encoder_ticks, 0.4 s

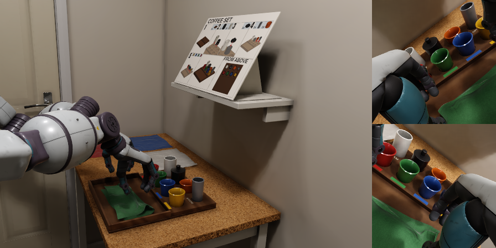R joints 28 68 -32 117 37 -58 47, 591 -394 96, 0 0 -100, 100 -3 0, 40, tips 22 29 152, 30 89 154, 6 91 154. L joints 50 4 -59 101 5 -90 50, 611 -206 95, 0 0 -100, -98 20 0, 40, tips 22 -30 153, 30 -90 154, 6 -91 154. Torso joints 537. Base. Camera 190 -1264 570, 55 80 -26, 83 -56 4
2362,2827,1687,3385,2470,1388,2587,40,22,29,152,30,89,154,6,91,154,2612,2098,1380,3192,2105,1022,2617,40,22,-30,153,30,-90,154,6,-91,154,537,0,0,2048

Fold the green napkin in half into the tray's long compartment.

2313,2834,1686,3379,2425,1433,2617,43,22,26,153,30,90,155,6,91,155,2591,2096,1352,3174,2080,1050,2641,45,21,-25,153,30,-90,155,6,-90,154,537,0,0,2048
